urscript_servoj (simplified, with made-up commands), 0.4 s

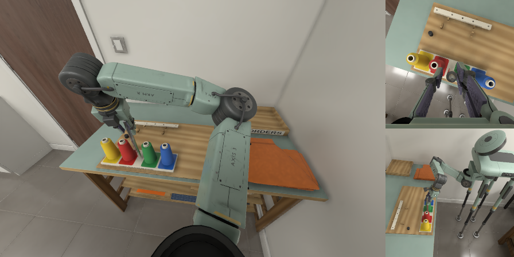R joints 19 109 -66 113 -84 101 82, 600 294 990, 35 10 -93, 27 -96 0, 30. Torso joints 572. Base. Camera 241 7 1311, 76 7 -64, 9 -100 0
servoj([0.3248, 1.9043, -1.1509, 1.9750, -1.4682, 1.7587, 1.4274])
rq_move(190)
set_torso([0.572])
set_base([0.000, 0.000, 0.0000])

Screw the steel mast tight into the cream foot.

servoj([0.2607, 1.9151, -1.1859, 1.7235, -1.2385, 1.8463, 1.1998])
set_base([0.000, 0.000, 0.0001])
